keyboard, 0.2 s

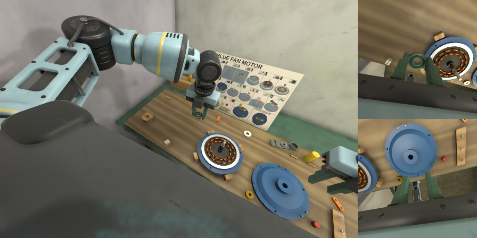R 388 377 86, 0 100 0, 79 0 -61, 32. L 84 398 357, -1 100 0, 88 1 -48, 33. Base. Camera 573, 0 77 64, 100 0 0

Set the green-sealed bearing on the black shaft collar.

R> d3 f4 s3 L> d31 r9 s33 x32
